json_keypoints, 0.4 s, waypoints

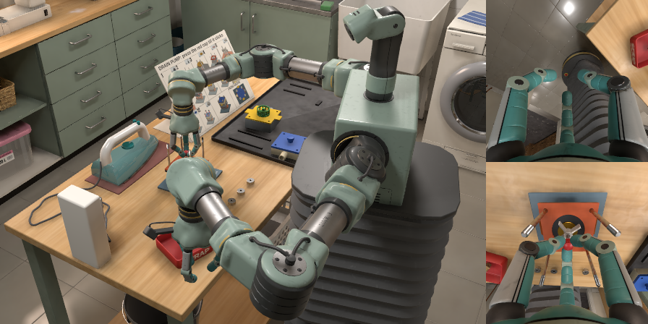R 588 -156 114, 2 -1 -100, -63 -77 0, 9, tips 0 -11 146, 12 7 146, -10 6 146. L 337 402 223, 0 0 -100, 84 -54 0, 37, tips 0 27 146, 23 -13 146, -23 -13 146. Base. Camera 14 1153 1060, 23 -79 -57, -96 -28 0
{"right": {"points": [586.3, -154.7, 233.6, 597.5, -145.2, 113.6, 579.1, -167.5, 113.6], "thumb": [0.0, -11.3, 146.1], "index": [12.4, 7.0, 145.9], "middle": [-10.1, 5.9, 146.2]}, "left": {"points": [336.8, 402.1, 343.3, 360.9, 386.5, 223.3, 312.6, 417.6, 223.3], "thumb": [0.0, 26.8, 146.2], "index": [23.0, -13.1, 146.3], "middle": [-23.3, -13.3, 146.5]}, "base": [0.0, 0.0, 0.000]}

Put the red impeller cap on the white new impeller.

{"right": {"points": [587.3, -156.3, 226.9, 595.7, -150.1, 107.0, 583.0, -165.6, 107.0], "thumb": [1.0, -3.3, 142.3], "index": [0.2, 1.4, 139.1], "middle": [0.3, 1.4, 140.8]}, "left": {"points": [337.0, 401.5, 343.3, 361.1, 386.2, 223.3, 312.9, 417.3, 223.4], "thumb": [0.0, 26.3, 146.2], "index": [23.0, -13.2, 146.2], "middle": [-23.3, -12.7, 146.4]}, "base": [0.0, -0.1, 0.000]}
